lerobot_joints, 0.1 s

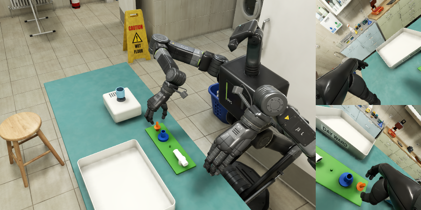R joints 117 45 -97 128 -112 82 -96, 450 -127 84, 0 0 -100, 100 2 0, 46, tips 15 16 124, 24 77 126, 6 77 125, -10 40 66, -22 39 60. L joints 131 63 -75 94 89 -101 31, 468 355 316, 0 0 -100, -100 0 0, 96, tips 15 12 123, 21 -106 124, 4 -106 125, -13 -107 122, -28 -104 102. Torso joints 199. Base. Camera 881 755 966, -34 -70 -63, -89 45 -1
{"right_j1.pos": 117.0, "right_j2.pos": 45.1, "right_j3.pos": -96.8, "right_j4.pos": 127.9, "right_j5.pos": -112.0, "right_j6.pos": 82.0, "right_j7.pos": -95.8, "right_grip.pos": 48, "right_thumb_x.pos": 15.2, "right_thumb_y.pos": 16.3, "right_thumb_z.pos": 124.4, "right_index_x.pos": 23.8, "right_index_y.pos": 77.1, "right_index_z.pos": 125.7, "right_middle_x.pos": 6.2, "right_middle_y.pos": 76.9, "right_middle_z.pos": 125.3, "right_ring_x.pos": -9.9, "right_ring_y.pos": 40.4, "right_ring_z.pos": 65.9, "right_little_x.pos": -21.5, "right_little_y.pos": 38.8, "right_little_z.pos": 59.7, "left_j1.pos": 130.7, "left_j2.pos": 62.9, "left_j3.pos": -75.0, "left_j4.pos": 94.5, "left_j5.pos": 88.9, "left_j6.pos": -101.4, "left_j7.pos": 31.2, "left_grip.pos": 100, "left_thumb_x.pos": 15.1, "left_thumb_y.pos": 12.0, "left_thumb_z.pos": 123.1, "left_index_x.pos": 21.1, "left_index_y.pos": -105.7, "left_index_z.pos": 124.2, "left_middle_x.pos": 4.0, "left_middle_y.pos": -106.2, "left_middle_z.pos": 125.3, "left_ring_x.pos": -12.5, "left_ring_y.pos": -106.9, "left_ring_z.pos": 121.5, "left_little_x.pos": -28.1, "left_little_y.pos": -104.4, "left_little_z.pos": 102.2, "t1.pos": 199.3, "forward.pos": 0.0, "left.pos": 0.0, "turn_left.pos": 0.0}

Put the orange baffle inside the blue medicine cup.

{"right_j1.pos": 116.2, "right_j2.pos": 45.1, "right_j3.pos": -97.2, "right_j4.pos": 128.1, "right_j5.pos": -113.1, "right_j6.pos": 81.7, "right_j7.pos": -95.5, "right_grip.pos": 39, "right_thumb_x.pos": 15.2, "right_thumb_y.pos": 20.7, "right_thumb_z.pos": 124.4, "right_index_x.pos": 23.8, "right_index_y.pos": 71.2, "right_index_z.pos": 125.7, "right_middle_x.pos": 6.2, "right_middle_y.pos": 72.0, "right_middle_z.pos": 125.3, "right_ring_x.pos": -10.0, "right_ring_y.pos": 40.4, "right_ring_z.pos": 65.1, "right_little_x.pos": -21.1, "right_little_y.pos": 39.3, "right_little_z.pos": 59.4, "left_j1.pos": 130.6, "left_j2.pos": 62.9, "left_j3.pos": -75.0, "left_j4.pos": 94.5, "left_j5.pos": 88.9, "left_j6.pos": -101.4, "left_j7.pos": 31.2, "left_grip.pos": 100, "left_thumb_x.pos": 15.1, "left_thumb_y.pos": 12.0, "left_thumb_z.pos": 123.1, "left_index_x.pos": 21.1, "left_index_y.pos": -105.7, "left_index_z.pos": 124.2, "left_middle_x.pos": 4.0, "left_middle_y.pos": -106.2, "left_middle_z.pos": 125.3, "left_ring_x.pos": -12.5, "left_ring_y.pos": -106.9, "left_ring_z.pos": 121.5, "left_little_x.pos": -28.1, "left_little_y.pos": -104.4, "left_little_z.pos": 102.2, "t1.pos": 199.3, "forward.pos": -0.1, "left.pos": 0.0, "turn_left.pos": 0.0}
